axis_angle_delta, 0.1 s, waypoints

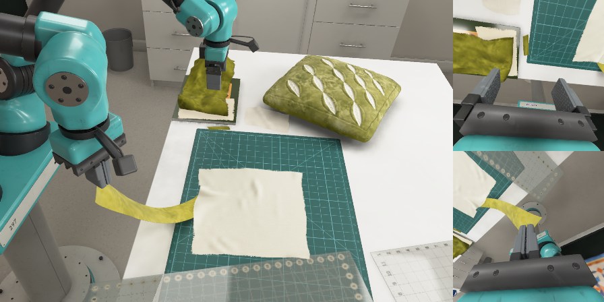R 533 -326 336, -1 0 -100, -46 -89 0, 1. L 639 241 201, 0 0 -100, 0 -100 0, 94. Camera 788 -750 798, -8 74 -66, 99 14 3

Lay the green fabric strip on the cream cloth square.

right position: 10.0 -2.9 5.8; rotation: -0.02 -0.01 1.00 7.7; gripper: 0.0
left position: 0.0 0.0 0.0
